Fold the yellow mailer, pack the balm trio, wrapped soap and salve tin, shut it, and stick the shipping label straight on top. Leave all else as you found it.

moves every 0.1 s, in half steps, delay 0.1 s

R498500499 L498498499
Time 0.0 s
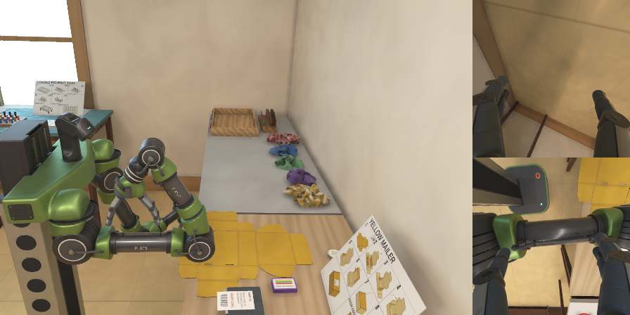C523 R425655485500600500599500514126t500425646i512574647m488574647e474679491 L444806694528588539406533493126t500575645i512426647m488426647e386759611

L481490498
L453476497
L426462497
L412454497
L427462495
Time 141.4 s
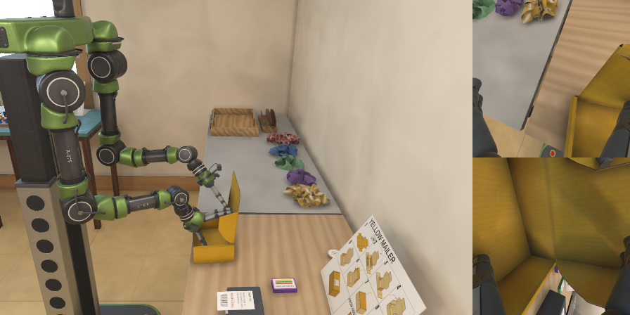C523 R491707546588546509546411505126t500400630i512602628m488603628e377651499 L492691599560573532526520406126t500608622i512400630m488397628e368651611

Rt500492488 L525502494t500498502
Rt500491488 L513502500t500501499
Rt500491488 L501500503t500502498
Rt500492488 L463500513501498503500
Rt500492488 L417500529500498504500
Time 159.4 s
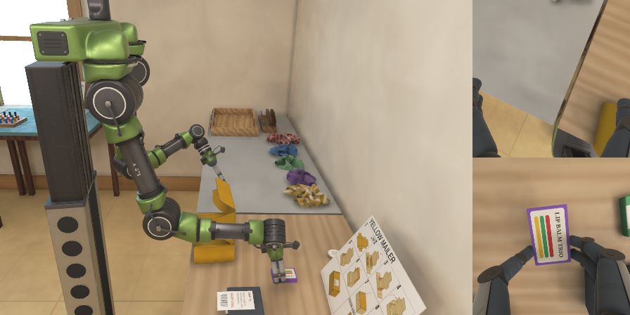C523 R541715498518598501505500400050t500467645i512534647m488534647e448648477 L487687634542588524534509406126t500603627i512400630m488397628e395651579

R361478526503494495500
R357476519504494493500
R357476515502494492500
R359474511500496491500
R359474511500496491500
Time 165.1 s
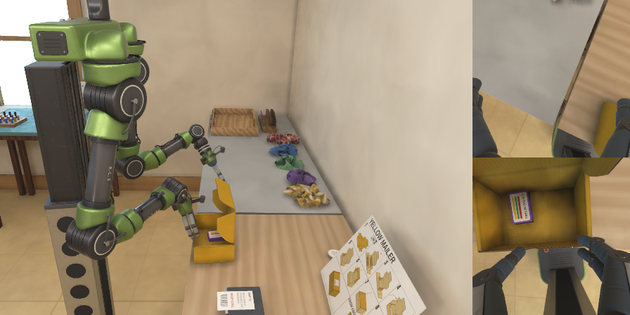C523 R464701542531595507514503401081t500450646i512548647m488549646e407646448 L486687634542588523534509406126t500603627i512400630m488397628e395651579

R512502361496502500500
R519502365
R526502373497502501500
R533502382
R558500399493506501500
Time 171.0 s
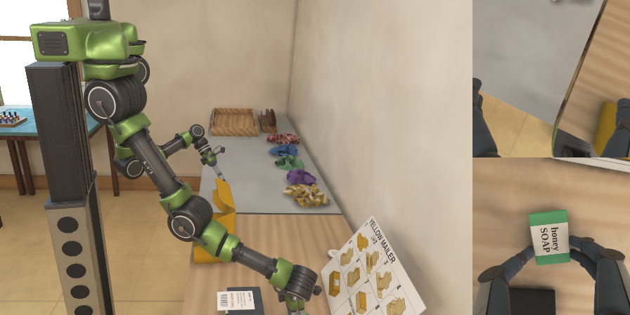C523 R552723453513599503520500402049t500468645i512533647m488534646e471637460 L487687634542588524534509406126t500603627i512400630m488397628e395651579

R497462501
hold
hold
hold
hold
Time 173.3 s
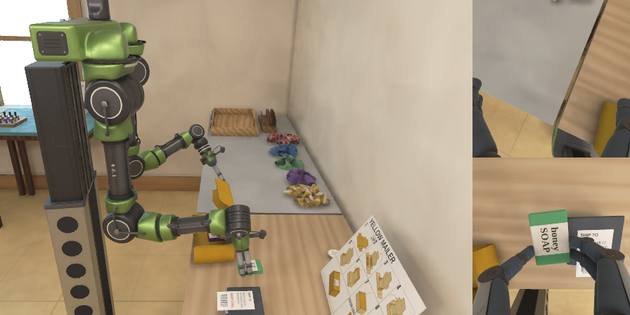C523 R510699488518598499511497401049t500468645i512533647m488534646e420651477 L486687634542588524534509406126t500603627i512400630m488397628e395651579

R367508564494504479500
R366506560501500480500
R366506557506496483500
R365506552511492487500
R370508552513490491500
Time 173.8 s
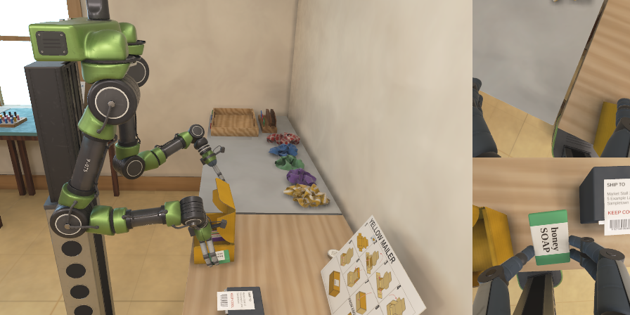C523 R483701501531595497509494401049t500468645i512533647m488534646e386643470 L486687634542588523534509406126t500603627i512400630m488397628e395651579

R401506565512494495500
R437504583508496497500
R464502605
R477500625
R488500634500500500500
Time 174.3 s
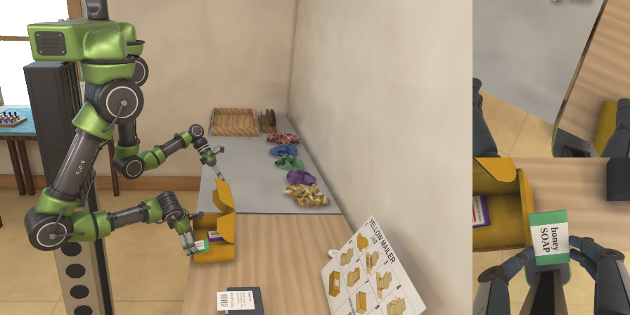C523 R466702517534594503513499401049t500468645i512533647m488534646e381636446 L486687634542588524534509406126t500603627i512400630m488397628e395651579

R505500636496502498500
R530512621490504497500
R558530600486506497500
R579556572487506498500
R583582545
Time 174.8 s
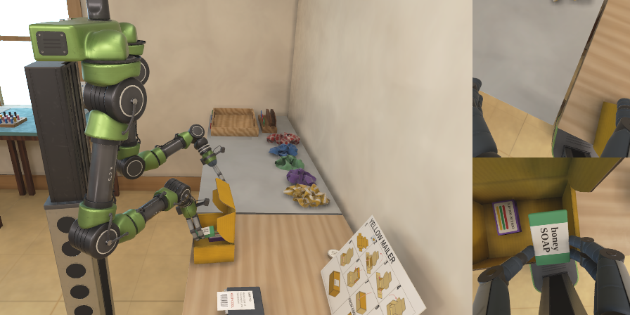C523 R472705543535594497510492401049t500468645i512533647m488534646e408647451 L486687634542588524534509406126t500603627i512400630m488397628e395651579

R573596524
R556596512
R538576505
R518544500
hold
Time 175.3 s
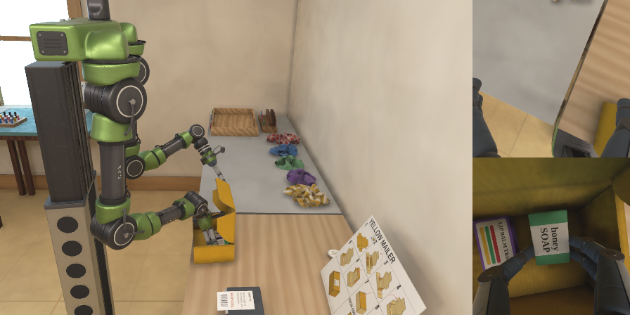C523 R485723547535594494509490401049t500468645i512533647m488534646e416651466 L487687634542588523534509406126t500603627i512400630m488397628e395651579

hold
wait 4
R499500497
hold
hold
hold
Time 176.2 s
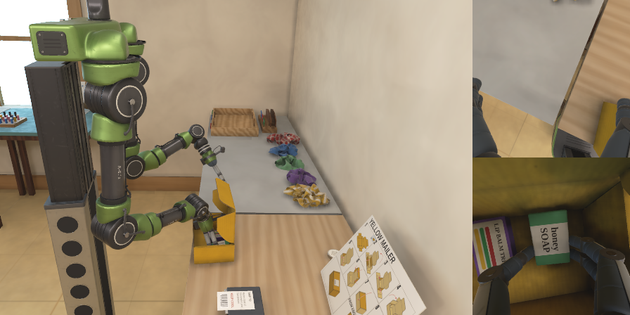C523 R486725547535593494509490401049t500468645i512533647m488534646e416651467 L486687634542588523534509406126t500603627i512400630m488397628e395651579

Rt500511498i500489498m500490498 L501498512
Rt500504500i500496500m500497500 L505498527
Rt500499500i500501500m500501500 L507498537
Rt500498500i500502500m500502500 L509500540
R498496499t500497500i500503500m500503500 L509498540
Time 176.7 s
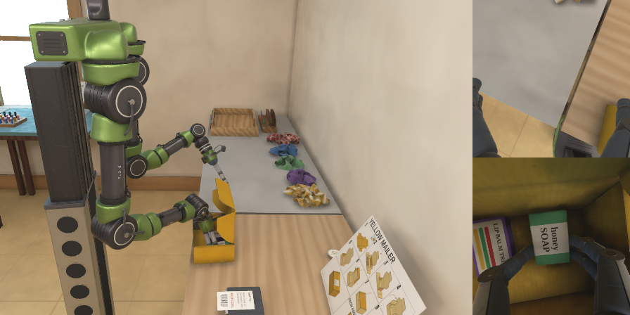C523 R486725547535593494509491401052t500466645i512534647m488535647e416651467 L488687638542588523534509406126t500603627i512400630m488397628e398651581

R496490500t500496500i500504500m500504500 L509498540
R480462508t500488500i500511500m500511500 L508498539
R463430517t500484500i500515500m500514500 L508498539
R445404518 L508498539
R434398508 L509498540
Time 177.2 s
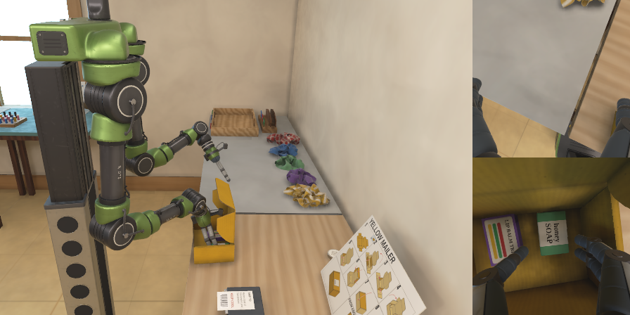C523 R482717549535593495509491401077t500452646i512547647m488547647e415650465 L490688647542588523534508406126t500603627i512400630m488397628e403651586

R426410479504498502500 L508498539
R425428448508496502500 L508498539
R431454413513494502500 L508498539
R442476390516494503500 L509496540
R470492374 L508498539
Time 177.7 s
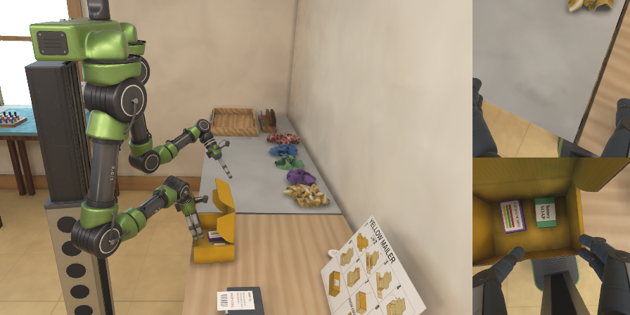C523 R468702541535594500512495401085t500448645i512551647m488550647e409647451 L492688656542588523534508406126t500603627i512400630m488397628e408651593

R495500369 L509498540
R511502372 L508500537
R517502377 L508500537
R534494394500502496500 L508500537
R556484412501504494500 L508498539
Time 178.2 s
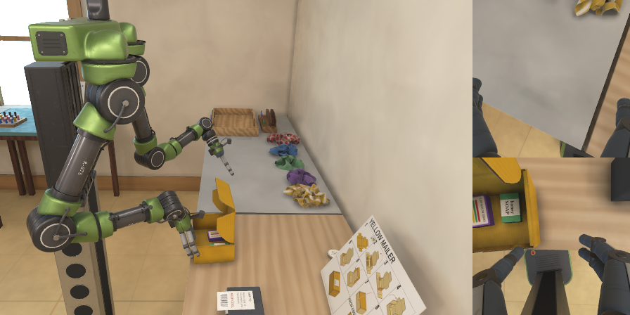C523 R467702515533594504513500401085t500448645i512551647m488550647e383636445 L494687664542588523534509406126t500603627i512400630m488397628e413650599

R585474430500506491500 L509498540
R607468441497506492500 L509498540
R620462450495504496500 L510498538
R624460451495500502500 L510498538
R623460449497496505500 L509496540
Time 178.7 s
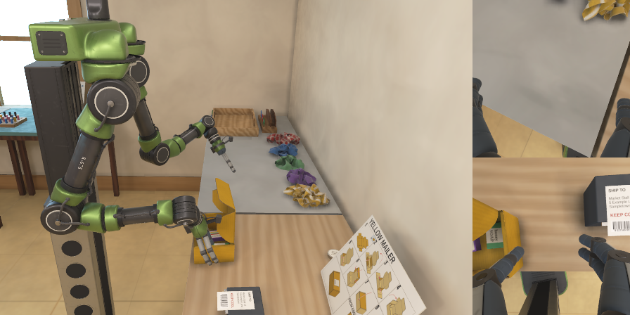C523 R487696501538593503510499401085t500448645i512551647m488550647e380641470 L496688673542588523534508406126t500603627i512400630m488397628e417648606

R620460445501494507500 L508498539
R592468453 L506498529
R552478472
L500496504
R500496496500500500500
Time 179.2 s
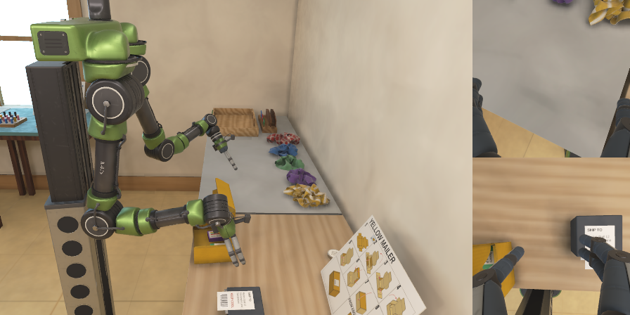C523 R507689493534594504513500401085t500448645i512551647m488550647e404649477 L498688679542588523534509406126t500603627i512400630m488397628e420646612

hold
hold
hold
hold
R501500498
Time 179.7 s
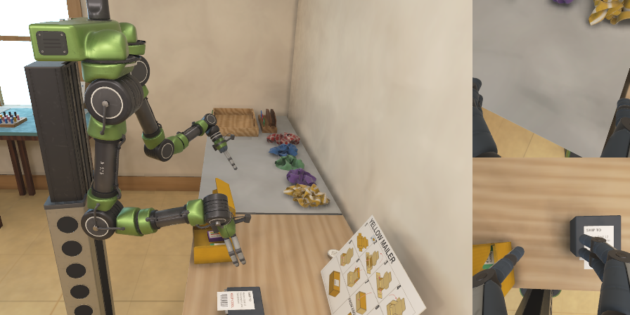C523 R507689493534594504513500401085t500448645i512551647m488550647e404650477 L498687679542588523534509406126t500603627i512400630m488397628e420646612

R500500500
R498500499 L497496496
hold
L499498497
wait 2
B502499501
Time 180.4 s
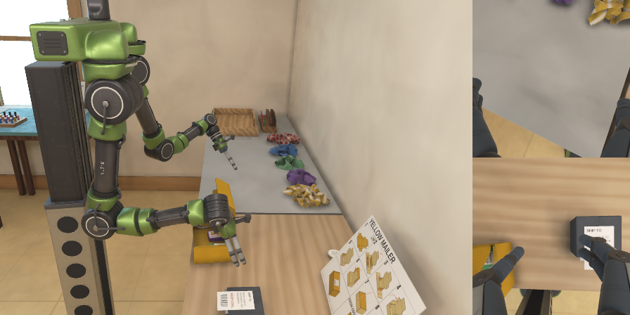C523 R507689493534594504513500401085t500448645i512551647m488550647e405650477 L498687679542588523534509406126t500603627i512400630m488397628e420646612

B509494507
B522487516
B535479526
R512506495 B544474532
R513508495501500503500 B548471536
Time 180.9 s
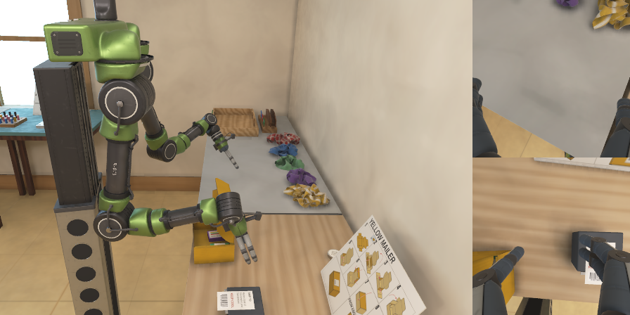C523 R519689495535594506519499402085t500448645i512551647m488550647e416650475 L500687681541588526540508409126t500603627i512400630m488397628e425646609

B548472535
R497498501 B543475532
B533480525
B520487516
hold
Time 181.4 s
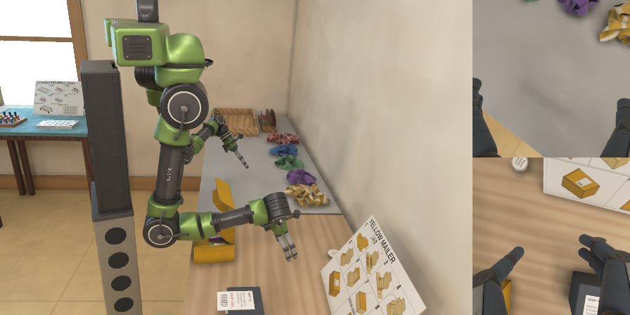C523 R549690502532594510530500405085t500448645i512551647m488550647e448650470 L509688684537588530550509414126t500603627i512400630m488397628e441646605

hold
hold
hold
hold
hold
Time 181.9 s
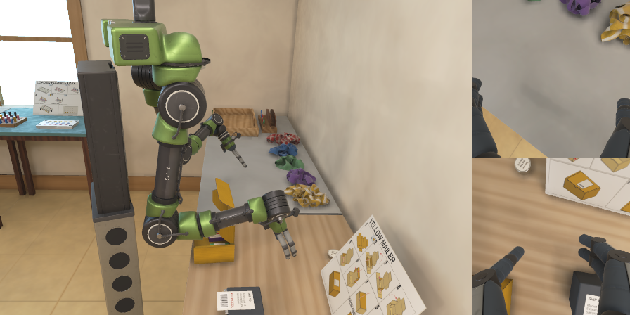C523 R547689502533594510530500405085t500448645i512551647m488550647e450650469 L506687684537588530550508414126t500603627i512400630m488397628e442646604

hold
hold
hold
hold
hold
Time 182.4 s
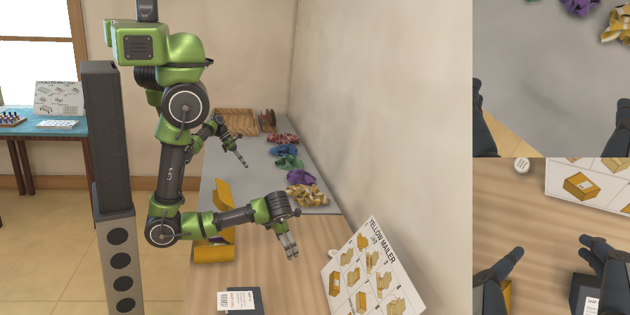C523 R548689502533594510530500405085t500448645i512551647m488550647e451650469 L507687684537588530550509414126t500603627i512400630m488397628e442646604

hold
R534512521500514504500
R565524545502526510500
R592532563503536512500
R601534567503540512500
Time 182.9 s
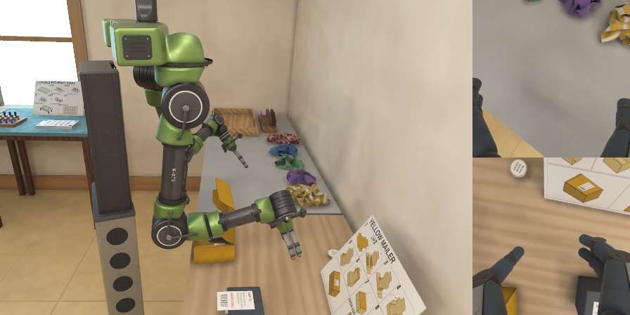C523 R555692507530595508522501402085t500448645i512551647m488550647e455650469 L507687684537588530550509414126t500603627i512400630m488397628e442646604

R602534570501542512500
R598534572500542513500
R593534579500542513500
R589532583500542513500
R586530589501542512500
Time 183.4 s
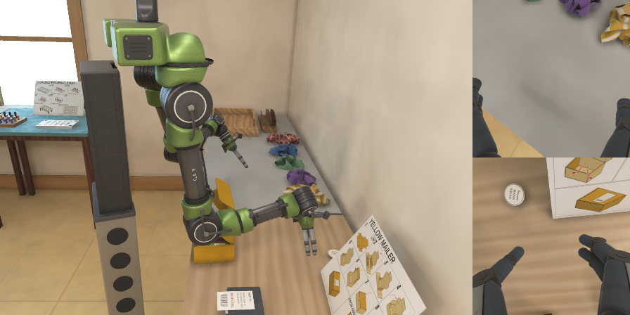C523 R575700522521598500491501400085t500448645i512551647m488550647e478651475 L508687684537588530550509414126t500603627i512400630m488397628e442646604

R583528589502542510500
R585526581502542510500
R588522572503544508500
R592516554503544508500
R590512539504542506500
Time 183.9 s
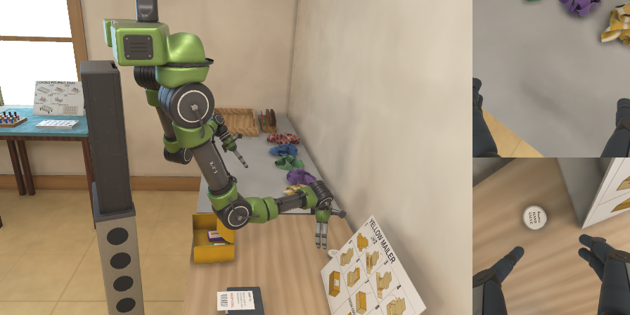C523 R594706539512599495461500408085t500448645i512551647m488550647e500645487 L507687684537588530550509414126t500603627i512400630m488397628e442646604

R566506521503530504500
hold
hold
R499498497
hold
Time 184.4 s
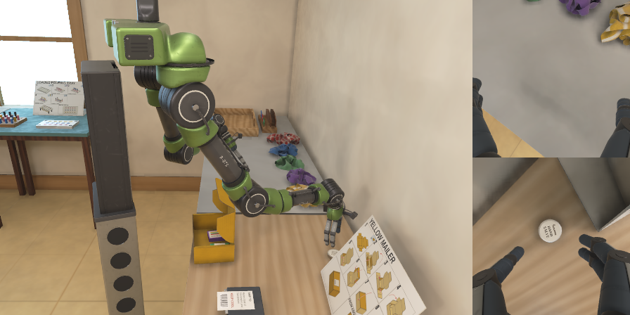C523 R604707543508600494447500415085t500448645i512551647m488550647e513638493 L508687684537588530550509414126t500603627i512400630m488397628e442646604

hold
hold
R507542495t500505500i500497500m500496500
R513584491i500496500m500495500
R514606489t500505500
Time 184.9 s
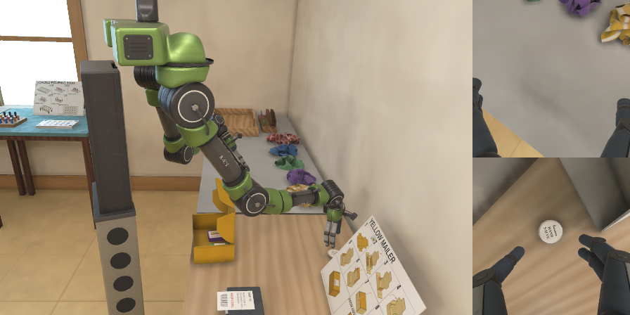C523 R604711543508599494447500415082t500450645i512550647m488549647e513637494 L507687684537588530550509414126t500603627i512400630m488397628e442646604

R509596491t500505500i500496500m500495500
R504566493i500496500
R499538493i500496500
R498516495t500504500m500497500
R497504496t500501500m500499500
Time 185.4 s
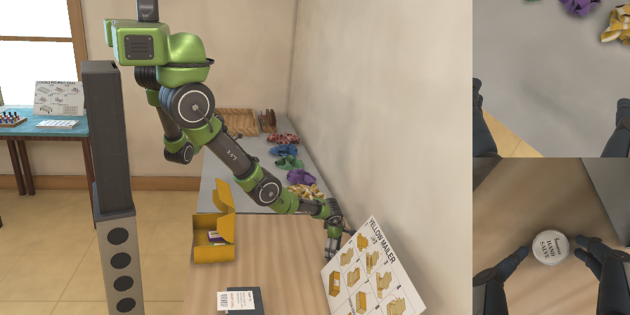C523 R606727542508600494447500415071t500456645i512544647m488543647e523630497 L508687684537588530550509414126t500603627i512400630m488397628e442646604

Rt500499500
hold
Rt500499500
hold
Rt500505500i500496499m500495500
hold
Rt500505500i500495500
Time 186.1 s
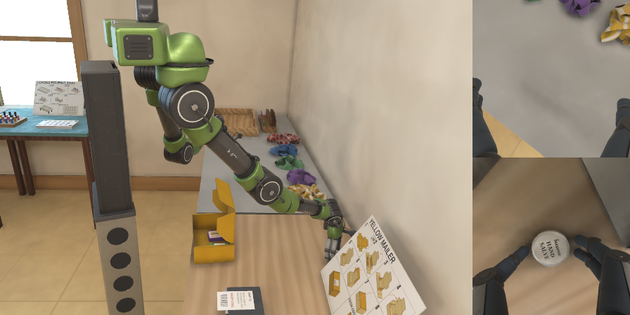C523 R606727542508599494447500415069t500457645i512543647m488543646e524629498 L507687684537588530550509414126t500603627i512400630m488397628e442646604

Rt500505500i500495500m500495500
Rt500505500i500495500m500495500
Rt500505500i500495500m500495500
Rt500505500i500495500m500495500
Rt500501500i500495500m500495500
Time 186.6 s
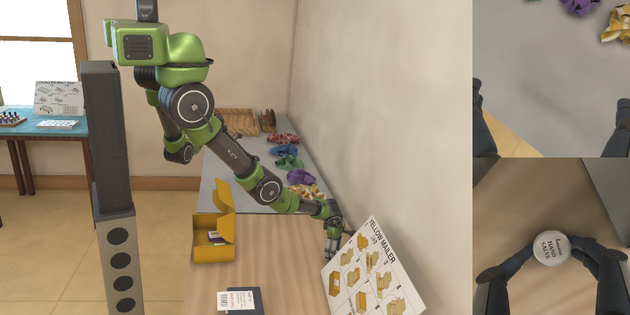C523 R606727542508599494447500415055t500465645i512536646m488538646e524629498 L507687684537588530550509414126t500603627i512400630m488397628e442646604

Rt500499500i500501500m500495500
Ri500501500m500495500
Rm500495500
Rm500495500
hold
Rt500504500i500497500m500498500
Rt500510498i500493499m500494499
Rt500516496i500489498m500489498
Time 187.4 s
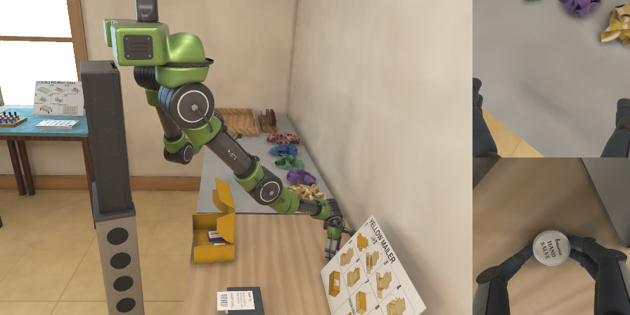C523 R606727542508599494447500415053t500465646i512535647m488534646e524629498 L507687684537588530550509414126t500603627i512400630m488397628e442646604

R498488499t500515496i500488498m500488498
R498466499t500515497i500487498m500486498
R498446499
R497434496
R497442496
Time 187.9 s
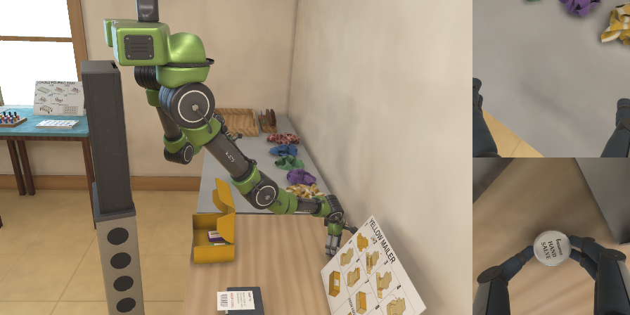C523 R606722542509599495447500415050t500467645i512534646m488533646e521632496 L508687684537588530550509414126t500603627i512400630m488397628e442646604

hold
R499484497
hold
hold
hold
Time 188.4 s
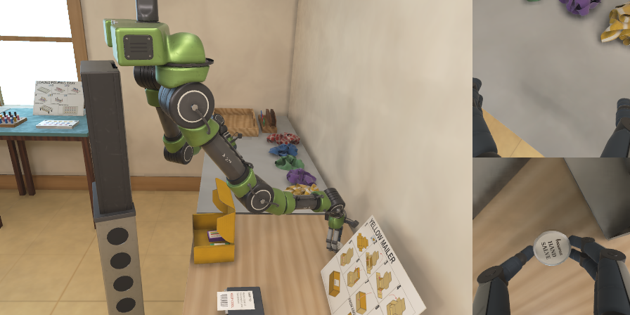C523 R606716542509599495447500415050t500467645i512534646m488533647e517635495 L507687684537588530550509414126t500603627i512400630m488397628e442646604

hold
hold
R497496496
R495494496
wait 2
R499498497
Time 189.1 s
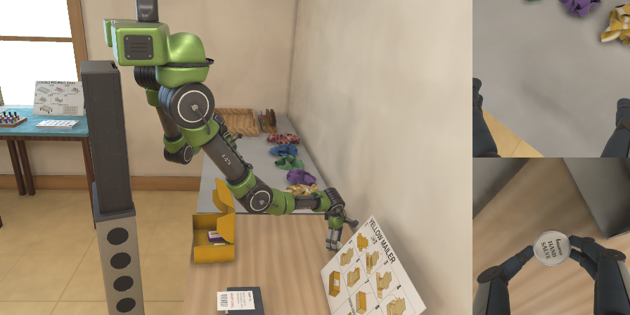C523 R606716542509599494447500415050t500467645i512534646m488533647e517635494 L507687684537588530550509414126t500603627i512400630m488397628e442646604

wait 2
R466484501499500502500
R432470503
R406458501
R397450497
R399446493
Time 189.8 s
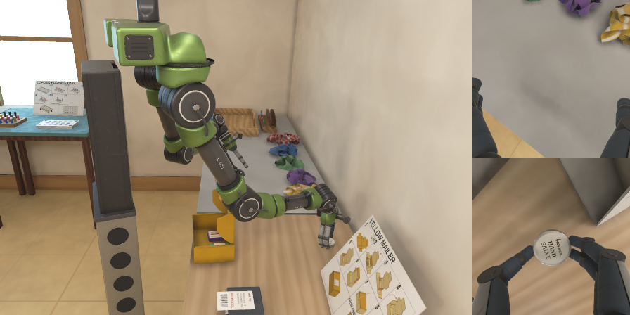C523 R596711542508600494447499415050t500467645i512534646m488533647e508641492 L508687684537588530550509414126t500603627i512400630m488397628e442646604

R405448489501500498500
R434464490
hold
R488492497
hold
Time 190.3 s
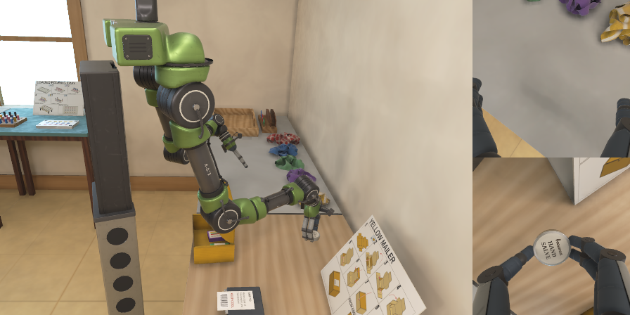C523 R581703541509599495447500415050t500467645i512534646m488533647e492648485 L507687684537588530550509414126t500603627i512400630m488397628e442646604

hold
hold
B498501498
B492505492
B483511484
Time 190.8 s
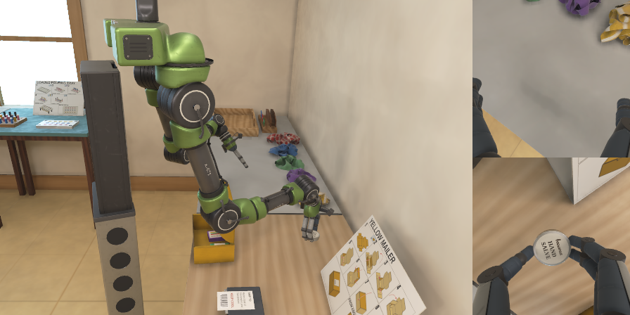C523 R581703541509599494447500415050t500467645i512534646m488533647e492648485 L508687684537588530550509414126t500603627i512400630m488397628e442646604

B474516475
R491494500 B466522467
B459527460
B453531454
B448534449
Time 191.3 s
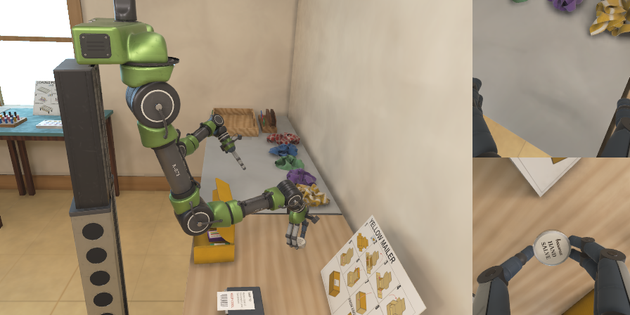C523 R562703527508599494437500422050t500467645i512534646m488533647e471648483 L507687678540588526539509408126t500603627i512400630m488397628e433646606

B445536445
B444538443
B444538443
B444538444
B446536446
